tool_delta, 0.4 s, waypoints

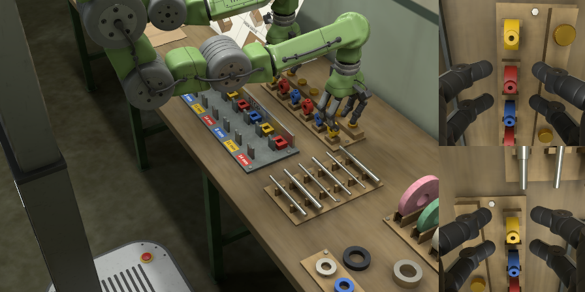R 265 908 1150, -1 100 0, -88 -1 -48, 35, tips 18 -26 147, 18 25 147, -18 25 147, -18 -25 147. L 137 904 1385, -1 100 0, 88 1 48, 36, tips 18 26 147, 18 -26 147, -18 -26 147, -18 26 147. Base. Camera 1001, -3 65 76, 100 4 0

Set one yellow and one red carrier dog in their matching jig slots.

R499501501501501500501i500500500m500500500r500500500 L501499503499499500501t500501500i500500500m500500500r500500500 B500500500
